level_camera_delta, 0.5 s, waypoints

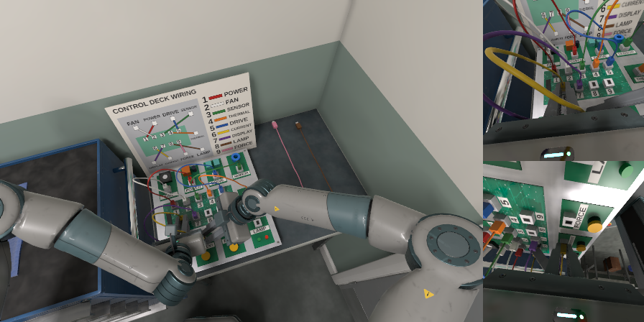R -144 742 165, -62 76 -18, 28 0 -96, 15. L -219 743 216, -20 69 69, 96 0 28, 11. Base. Camera 805, -4 87 49, 100 5 0

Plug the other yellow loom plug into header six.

R500503500500500499515 L500501501499500500515 B500500500
